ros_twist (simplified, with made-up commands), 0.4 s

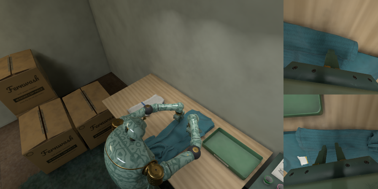R 600 -68 93, -1 0 -100, -98 -18 1, 27. L 646 137 41, -1 1 -100, 99 11 0, 0. Base. Camera -110 -650 1428, 34 66 -67, 81 -57 -14

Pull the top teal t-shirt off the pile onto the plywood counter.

right_twist: {linear: {x: 0.049, y: -0.003, z: -0.017}, angular: {x: 0.00, y: 0.00, z: -0.46}}
right_gripper: {position: 0.027}
left_twist: {linear: {x: 0.000, y: 0.000, z: 0.000}, angular: {x: 0.00, y: 0.00, z: 0.00}}
left_gripper: {position: 0.000}
cmd_vel: {linear: {x: 0.000, y: 0.000}, angular: {z: 0.000}}
